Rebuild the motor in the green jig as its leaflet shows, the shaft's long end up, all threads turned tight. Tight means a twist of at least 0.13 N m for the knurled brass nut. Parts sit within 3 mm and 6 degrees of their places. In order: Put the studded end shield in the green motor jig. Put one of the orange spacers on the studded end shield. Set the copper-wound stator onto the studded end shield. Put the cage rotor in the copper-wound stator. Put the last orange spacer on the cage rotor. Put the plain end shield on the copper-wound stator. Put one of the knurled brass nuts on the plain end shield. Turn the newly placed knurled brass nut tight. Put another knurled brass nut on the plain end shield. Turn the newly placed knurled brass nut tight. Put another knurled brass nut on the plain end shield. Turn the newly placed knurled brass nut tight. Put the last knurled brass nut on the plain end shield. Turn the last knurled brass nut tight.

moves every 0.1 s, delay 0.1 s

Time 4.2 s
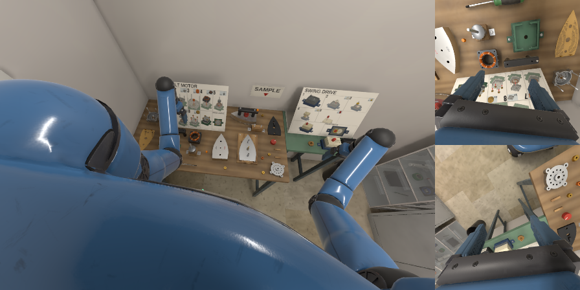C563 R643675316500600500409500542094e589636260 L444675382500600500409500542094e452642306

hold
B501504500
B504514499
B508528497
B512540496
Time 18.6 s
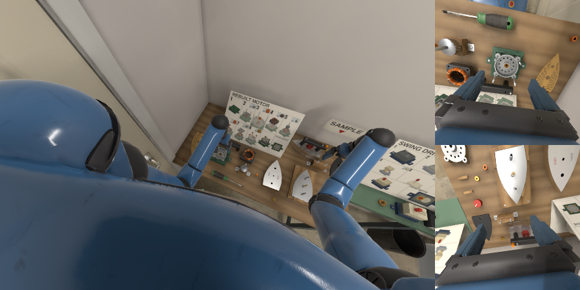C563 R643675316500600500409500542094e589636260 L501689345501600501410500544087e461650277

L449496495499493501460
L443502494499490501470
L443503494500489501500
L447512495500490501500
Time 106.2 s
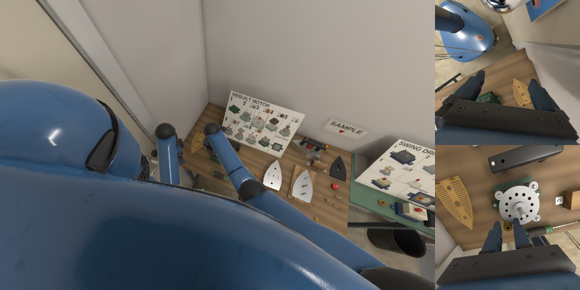C563 R495702342500600500599500484027e530633271 L448689332500600500453500588094e458650255

R500499500500450500483
R500499500500491500500
R500499500500536500500
R500499500500555500500
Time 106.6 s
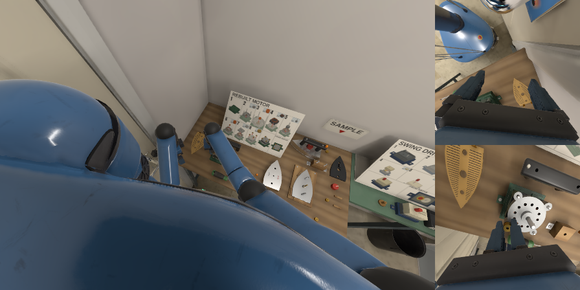C563 R495702342500600500597500477017e530633271 L448689332500600500453500588094e458650255

R499500500500558500500
R499499500500559500500
R499499500500559500500
R499499500500559500500
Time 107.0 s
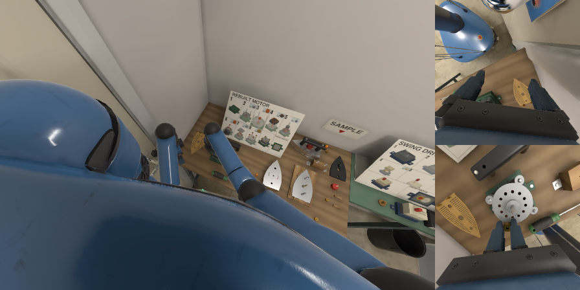C563 R495702342500600500552500415017e530633271 L448689332500600500453500588094e458650255

R499499500500559500500
R499499500500558500500
R499499501500558500500
R499499501500559500500
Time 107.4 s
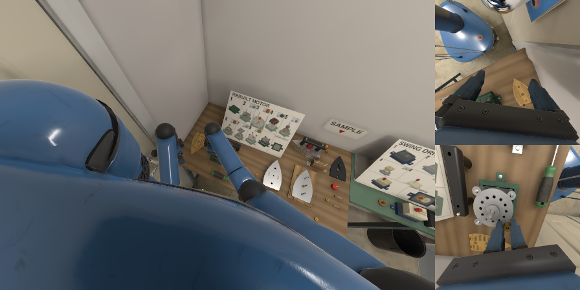C563 R495702342500600500466500406017e530633271 L448689332500600500453500588094e458650255

R499499501501559500500
R499499501501558500500
R499499501500559500500
R499499502500559500500
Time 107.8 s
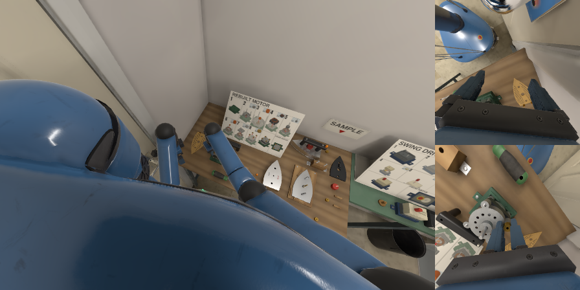C563 R495702342500600499402500480017e530634271 L448689332500600500453500588094e458650255

R499499502501558500500
R499499502501558500500
R500499502501559500500
R500499502501559500500
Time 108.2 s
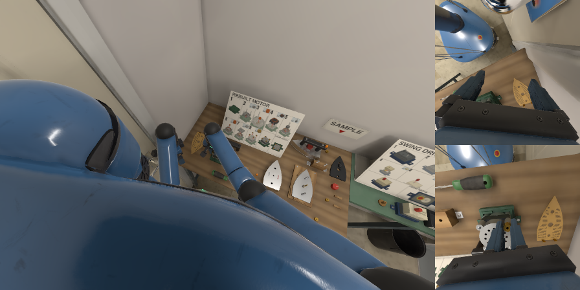C563 R495702342500600500416500555017e530633271 L448689332500600500453500588094e458650255

R500499502500559500500
R500499501500559500500
R500499501501558500500
R500499501501558500500
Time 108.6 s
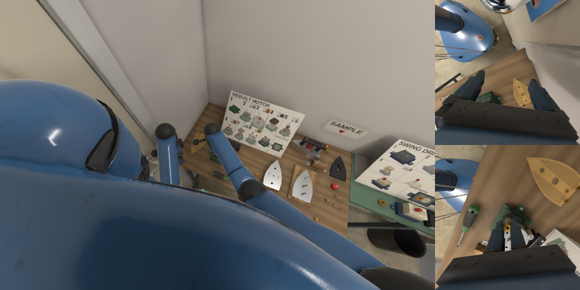C563 R495702342500600500491500600017e530633271 L448689332500600500453500588094e458650255

R500499501500559500510
R500499501500559500500
R500499500501555500500
R500499500501534499500
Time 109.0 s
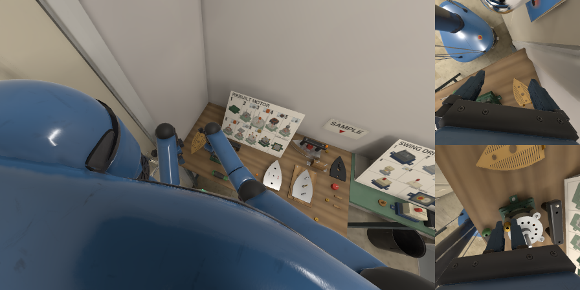C563 R495702342500600500571500571027e530634271 L448689332500600500453500588094e458650255

R501501499500511499500
R500500500
hold
hold
hold
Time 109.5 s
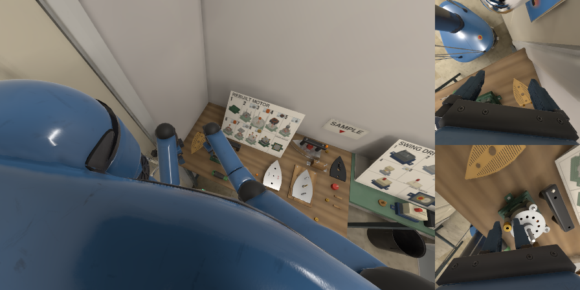C563 R495702342500600500577499564027e530633271 L448689332500600500453500588094e458650255

hold
hold
R500501500
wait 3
R500499499500475500500
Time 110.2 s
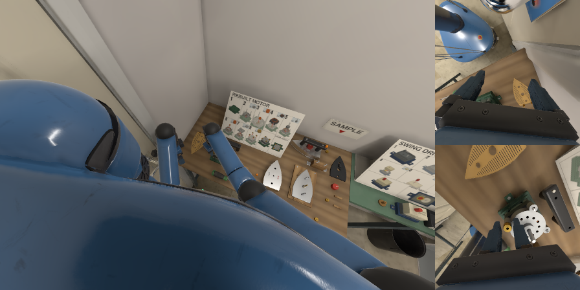C563 R495703342500600500577499564027e530633271 L448689332500600500453500588094e458650255

R500500499500450500500
R500500500499442500500
R500500500499442500500
R500499500500442500500
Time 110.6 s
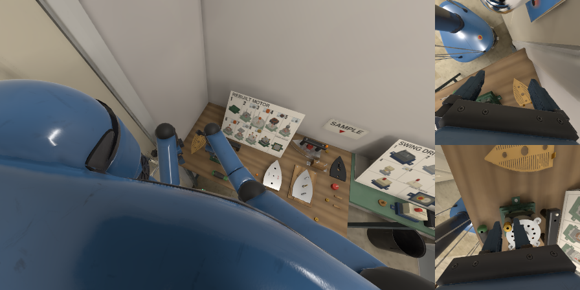C563 R495703342500600500517500599027e530633271 L448689332500600500453500588094e458650255

R501500500500441500500
R500500500500441500500
R500500500500441500500
R500499499500442500500
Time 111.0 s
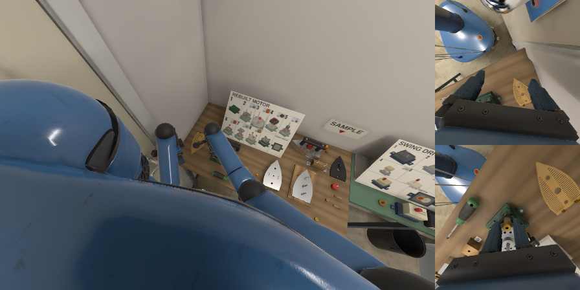C563 R495703342500600500434500575027e530633271 L448689332500600500453500588094e458650255

R500499500500442500500
R500500500500441500500
R500500500500441500500
R500500500500441500500
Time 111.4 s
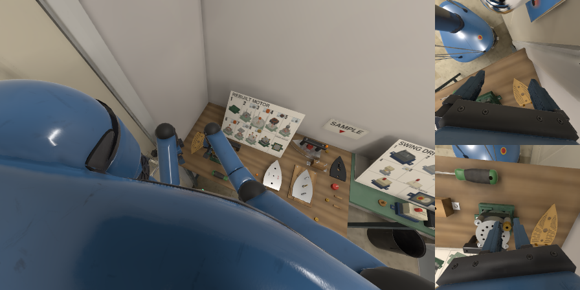C563 R495703342500600500400500494027e530634271 L448689332500600500453500588094e458650255

R500500500500442499500
R500499500500442499500
R500499500500441500500
R500500500500441500500
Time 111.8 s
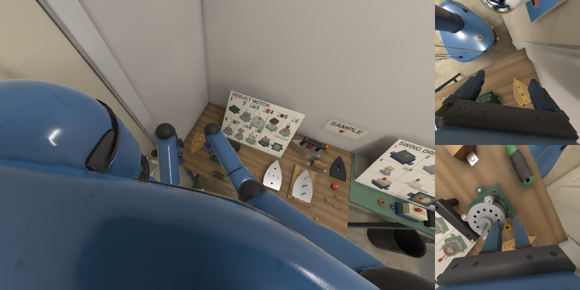C563 R495702342500600500442500418027e530633271 L448689332500600500453500588094e458650255

R500500499500442500500
R500500499500441500500
R501500500500441500500
R500500500500442499500
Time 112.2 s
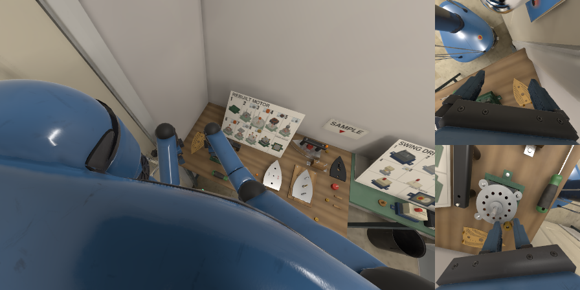C563 R495703342500600500528500404027e530634271 L448689332500600500453500588094e458650255

R500499500500442499500
R500500500500441500500
R500500500500441500493
R500500499500441500500
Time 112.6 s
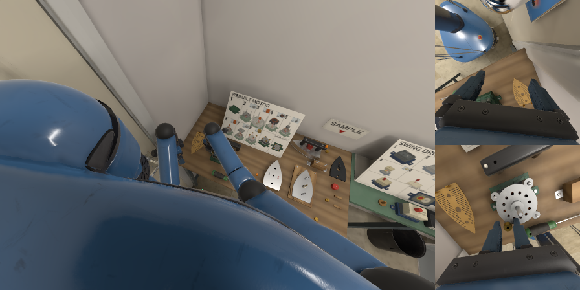C563 R495703342500600500593500462027e530633271 L448689332500600500453500588094e458650255

R500499500500450500483
R500500500500492500500
R500500500500535500500
R500500500500555500500
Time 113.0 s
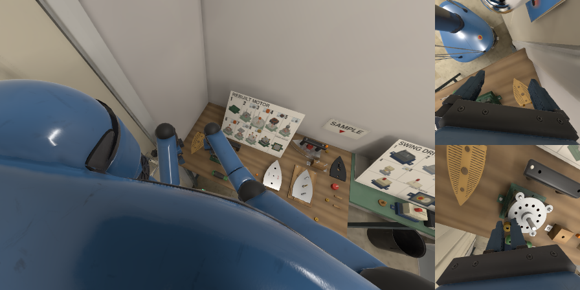C563 R495703342500600500600500498017e530633271 L448689332500600500453500588094e458650255

R500500500500559500500
R500500500500559500504
R500500500500558500500
R499500500501558500500
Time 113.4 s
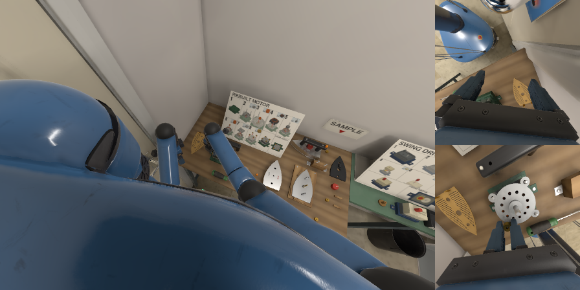C563 R495703342500600500562500421017e530633271 L448689332500600500453500588094e458650255

R499500500501559500500
R499500500500559500500
R499500500500558501500
R499500501500558501500
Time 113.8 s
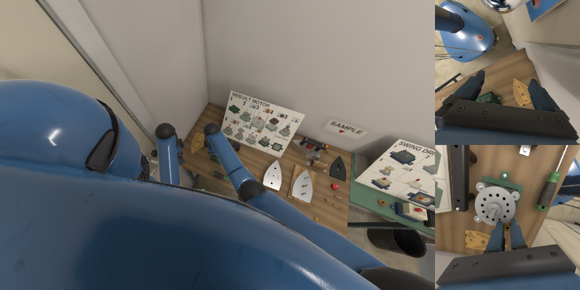C563 R495703342501600500477500403017e530633271 L448689332500600500453500588094e458650255

R499500501500559500500
R500500501500559500500
R500500501500554500500
R500500501501533500500
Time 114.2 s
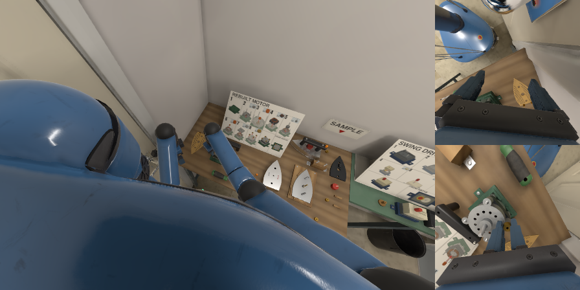C563 R495703342500600500410500457017e530633272 L448689332500600500453500588094e458650255

R500500501501511500500
hold
R499500501500500500500
hold
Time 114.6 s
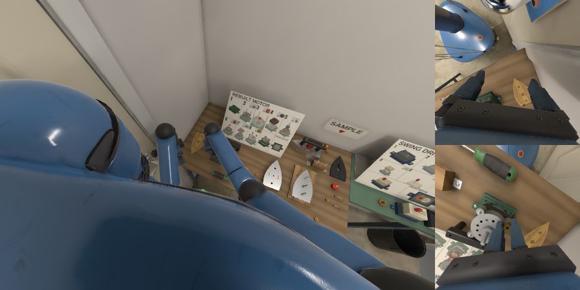C563 R495703342500600500403500475017e530633271 L448689332500600500453500588094e458650255

hold
R500500501500515500500
R500500501500530500500
R500500501501535500500
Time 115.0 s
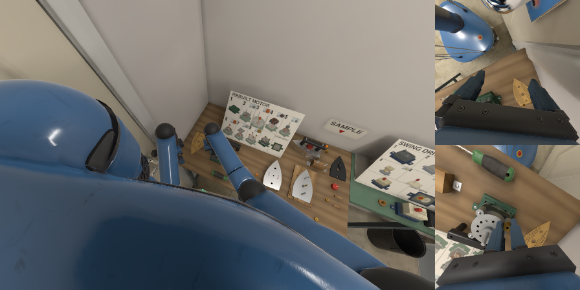C563 R495703342500600500400500491017e530633272 L448689332500600500453500588094e458650255

R500500501501536500500
R500500501500536500500
R500500501500535500500
R500500501501536500500
